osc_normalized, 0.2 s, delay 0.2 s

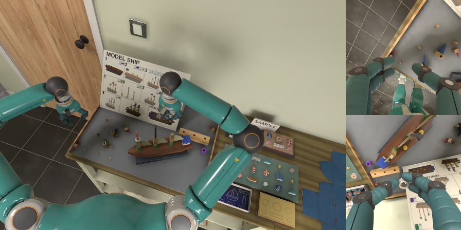R 470 -201 1090, 12 -6 -99, 49 87 1, 9, tips 0 -16 145, 12 5 146, -12 16 146. L 499 214 984, 0 0 -100, 24 -97 0, 29, tips 0 24 145, 12 -23 147, -12 -23 147. Base. Camera -24 -143 1839, 55 -8 -83, -2 -100 8

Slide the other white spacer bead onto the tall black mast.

[-0.038, 0.029, 0.021, 0.000, 0.000, 0.000, 1.00, 0.000, 0.000, 0.000, 0.000, 0.000, 0.000, 0.000, 0.000, 0.000, 0.000, 0.000, 0.000, 0.000, 0.000, 0.000, 0.53, 0.000, 0.000, 0.000, 0.000, 0.000, 0.000, 0.000, 0.000, 0.000, 0.000, 0.000, 0.000]
